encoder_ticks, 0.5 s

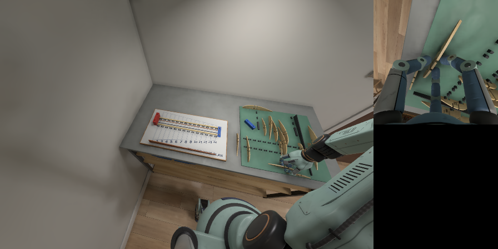R joints 39 40 116 2 23 -34, 324 -278 31, -6 0 -100, 99 -10 -6, 20, tips 0 -18 147, 16 9 147, -15 9 147. Torso joints 319. Base. Camera 37 224 737, 53 11 -84, 20 -98 0
2487,2506,3362,2068,2315,1658,20,0,-18,147,16,9,147,-15,9,147,319,0,0,2048

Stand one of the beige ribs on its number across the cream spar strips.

2487,2506,3363,2069,2315,1658,0,0,-8,147,5,3,147,-6,3,147,319,0,0,2048
